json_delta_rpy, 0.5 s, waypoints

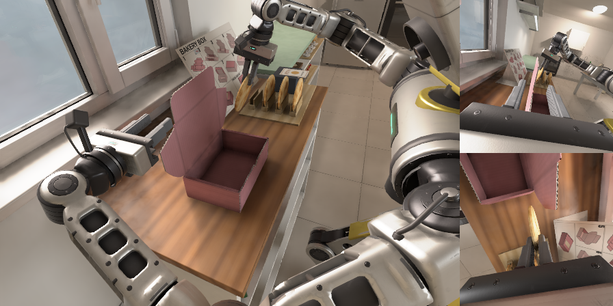R 491 -209 206, 25 0 -97, 97 1 25, 10. L 532 168 262, 3 -100 0, -100 -3 1, 43. Base. Camera 199 489 525, 37 -69 -63, -90 -43 -5

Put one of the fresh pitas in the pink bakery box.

{"right": {"position": {"x": -50.7, "y": 155.8, "z": -31.4}, "rotation": {"roll": 0.3, "pitch": -26.5, "yaw": 1.5}, "grip": 0.06}, "left": {"position": {"x": 0.1, "y": 0.2, "z": -0.1}}, "base": {"forward": 0.0, "left": -0.1, "turn_left": 0.0}}
